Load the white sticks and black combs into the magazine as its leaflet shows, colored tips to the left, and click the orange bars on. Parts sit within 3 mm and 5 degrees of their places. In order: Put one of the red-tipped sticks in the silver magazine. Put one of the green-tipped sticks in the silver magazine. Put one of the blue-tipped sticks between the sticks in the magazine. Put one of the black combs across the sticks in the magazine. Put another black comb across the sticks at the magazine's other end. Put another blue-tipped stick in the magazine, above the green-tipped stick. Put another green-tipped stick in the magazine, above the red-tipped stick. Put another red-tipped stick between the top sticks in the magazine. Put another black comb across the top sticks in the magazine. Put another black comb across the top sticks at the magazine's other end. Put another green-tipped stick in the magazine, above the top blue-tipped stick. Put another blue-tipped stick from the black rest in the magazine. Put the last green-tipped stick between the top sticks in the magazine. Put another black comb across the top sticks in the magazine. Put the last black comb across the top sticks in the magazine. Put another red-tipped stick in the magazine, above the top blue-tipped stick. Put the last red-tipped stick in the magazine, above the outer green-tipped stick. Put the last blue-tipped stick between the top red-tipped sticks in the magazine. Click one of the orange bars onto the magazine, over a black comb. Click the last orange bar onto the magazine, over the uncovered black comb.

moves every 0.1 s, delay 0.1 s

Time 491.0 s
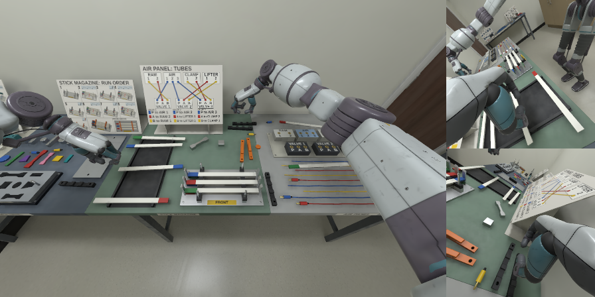C548 R528625433500600500400500508009t524537633i526579635m509554592e586563329 L388616338500600500400500506009t524463633i526422635m509446593e329539240 E500548

R498526503t500501500i500499500m499500500 L441512499t500499500i500501500m500500501
R500514502i500498500m500500499 L440513498m500500501
Ri500500501m500500501 L441513498t500497500i500502500m500500499
R501500500i500499500 L442516498t500500501i500500501m499500500
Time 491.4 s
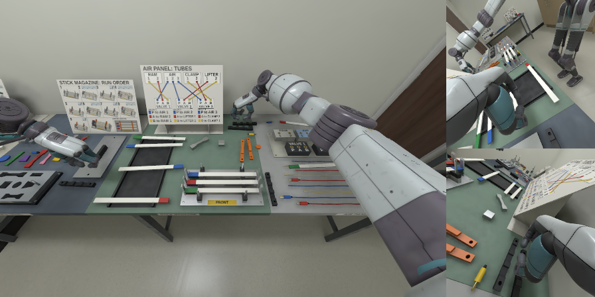C548 R527635434500600500400500508007t524539633i526578635m508554592e581567329 L365621337501600500400501506008t524462633i526422635m509446593e328540236 E500548

Ri500501500 L445520498t500499501e501501506
L452524499500499502500m500500501e501500511
L462526500
L476523500
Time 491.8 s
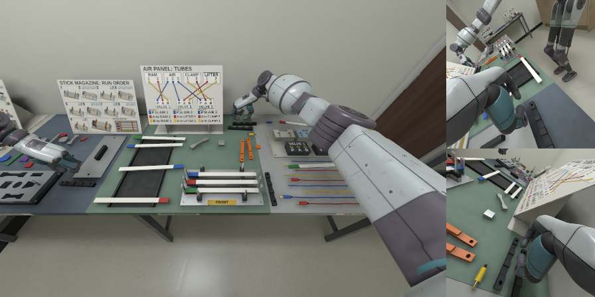C548 R527635434500600500400500508007t524538633i526578635m509554593e581567329 L343628337501600500400501505006t524461634i526423636m508446593e329541238 E500548

L488518499
L496509500
hold
hold
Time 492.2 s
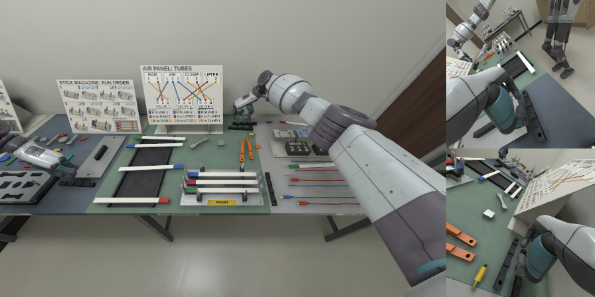C548 R527635434500600500400500508007t524538633i526578635m509554593e581567329 L336635336500600500400500505006t524461634i526423636m509446593e329541241 E500548

hold
hold
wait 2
R500507500 L500507501
R500514500 L500514501500501500500
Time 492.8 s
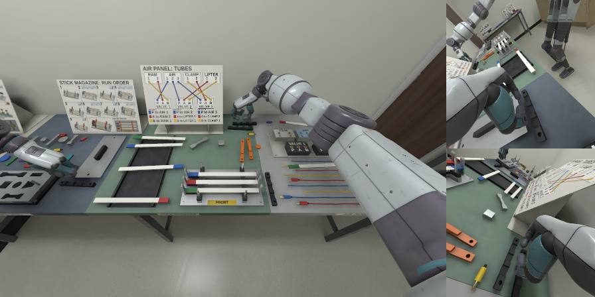C548 R527635434500600500400500508007t524538633i526578635m509554593e581567329 L336635336500600500400500505006t524461634i526423636m509446593e329541241 E500548

R499523500 L501523502
R499525501 L500526502
R499524501 L501525502
R500519501 L500520500
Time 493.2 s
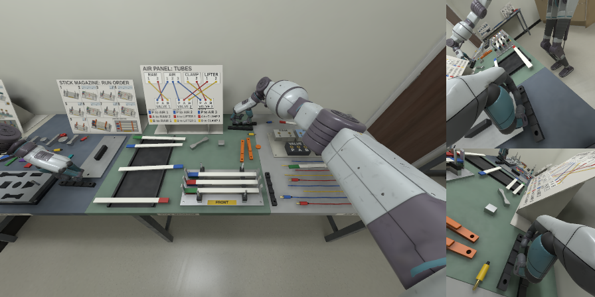C548 R527644434500600500400500508007t524538633i526578635m509554593e577571329 L336644337500600500400500506006t524461634i526423636m509446593e330543245 E500548

R500513500 L500514499
R500509499 L500509499
hold
R501504500i500500501
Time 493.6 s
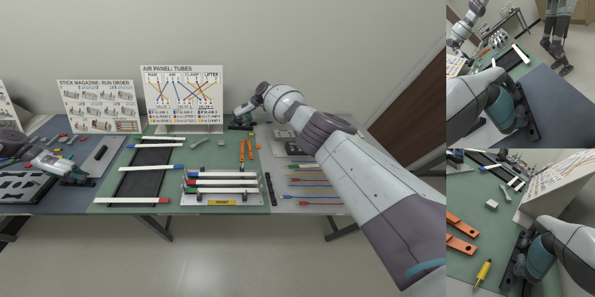C548 R527648434500600500400500508007t524538633i526578634m509554593e573573330 L336649337500600500400500506006t524461634i527423635m509446593e331545247 E500548

hold
Li499499500
Ri499501502 Li499498501
R500503499t500500501e503498500 L500502499t500500499
R499503497e508499499 L500502496
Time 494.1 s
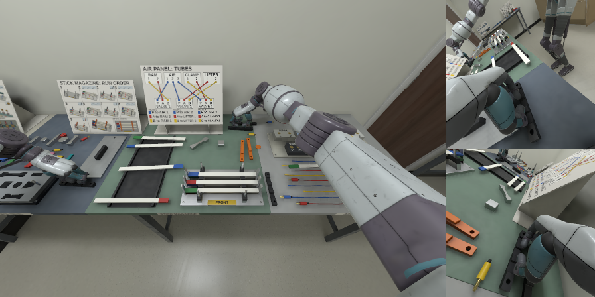C548 R527648434500600500400500508007t524538633i527577634m509554593e572573330 L336649337500600500400500506006t524461634i526423635m509446593e331545247 E500548

R497503493i499502502e516502496 L500503491
R494504488i499502502e524507493 L500503486
R493504486i499503502 L500502484
R494504487 L499502486
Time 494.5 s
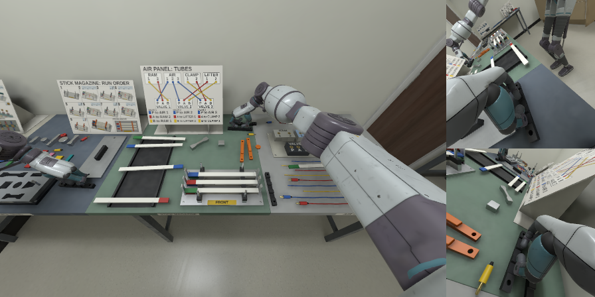C548 R526649432500600500400500508006t524538633i526576635m509554593e578573328 L336650335500600500400500506006t524461633i526423634m509446593e330545245 E500548

R496504491 L500502491i499498502
Rt501500500i499503503
Ri499504503 L499503498i499497502
hold
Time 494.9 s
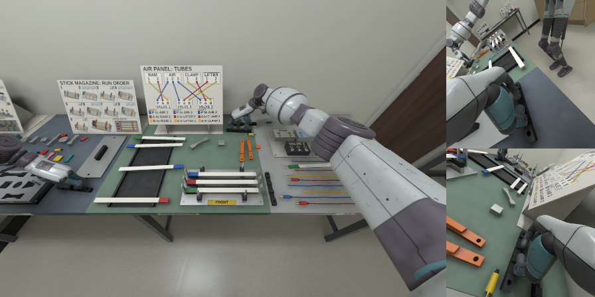C548 R524648429500600500400500508006t524539634i526577635m509554593e584575327 L336649331500600500400500506006t524461633i526423635m509446593e329544241 E500548

R500504499 Li499497502
L500503500
hold
R500503500t500499500i499506503 L500501500t500502500i499495502
R500499500t499496500i498510502 L499494500t500505500i498492502
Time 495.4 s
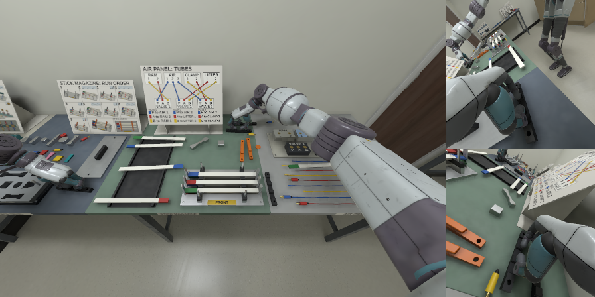C548 R524648428499600500400499508007t525538634i526577635m509554593e584575326 L336649331500600500400500506006t524461633i526422635m509446593e329544241 E500548

R500493500i498511502 L499484500i498492502
R502486501 L500472500500499500500i499496501
R504480503i500500499 L500463500500497500500i500502499
R509481507i501496499 L499463499500491500500
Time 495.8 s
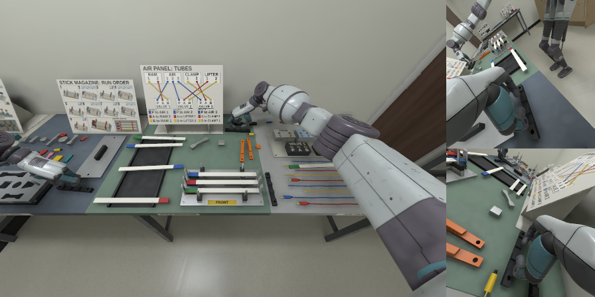C548 R525645428500600500400500508016t524535634i525588637m508554593e585573326 L336642330500600500400500505015t524465633i525414637m509446593e329543237 E500548

R514484510i501495499 L498468499500484499500
R516486512499501500500i500497499 L496476499500477499500i500501499
R515484512499504500500 L496481500500472500500
R510481507500510499500 L496486500500470500500
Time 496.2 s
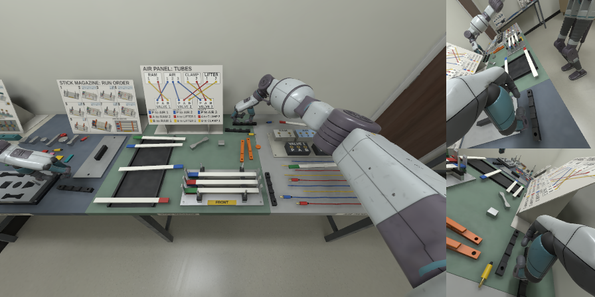C548 R530638432500600499400500509014t524534634i526583636m508554593e584570328 L335630330500600500402500481014t524466633i526417635m509446593e327541227 E500548

R507478502500517499500e537490491 L496490499500469499500e499501464
R502479496500523500500e548489486 L496493498501468499500e500503464
R500482494500528500500e549490483 L497497498501468500500e501503465
R498486493501531500500e545490482 L496501499501468500500
